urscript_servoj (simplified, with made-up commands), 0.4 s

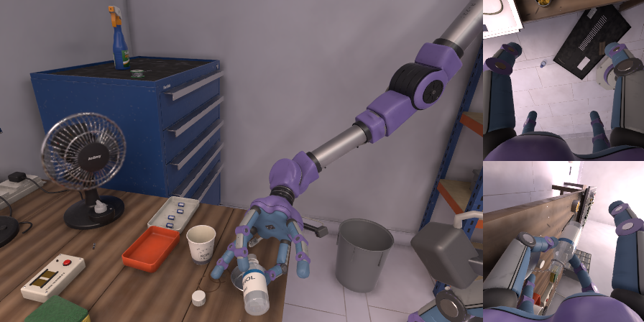R joints 27 6 33 -99 55 89, 744 -153 688, 66 67 -34, 60 -20 77, 36, tips 0 -27 178, 115 0 177, 0 28 178, -116 0 176. L joints 49 0 55 48 -131 138, 736 258 892, 0 0 -100, 0 -100 0, 195, tips 0 110 179, 110 0 179, 0 -110 179, -110 0 179. Camera 947 247 1132, -35 -84 -41, -93 38 2
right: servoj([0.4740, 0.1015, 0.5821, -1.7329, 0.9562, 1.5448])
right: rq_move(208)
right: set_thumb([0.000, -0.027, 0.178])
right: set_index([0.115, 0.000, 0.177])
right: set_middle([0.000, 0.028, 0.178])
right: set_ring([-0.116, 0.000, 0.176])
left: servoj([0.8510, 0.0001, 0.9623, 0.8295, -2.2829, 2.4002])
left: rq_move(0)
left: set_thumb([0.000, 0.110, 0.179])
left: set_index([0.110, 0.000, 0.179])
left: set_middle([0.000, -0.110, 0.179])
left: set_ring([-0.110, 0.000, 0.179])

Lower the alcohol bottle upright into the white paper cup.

right: servoj([0.4647, 0.0984, 0.6033, -1.7672, 0.9432, 1.4756])
right: rq_move(227)
right: set_thumb([0.000, -0.013, 0.171])
right: set_index([0.116, 0.000, 0.177])
right: set_middle([0.000, 0.007, 0.167])
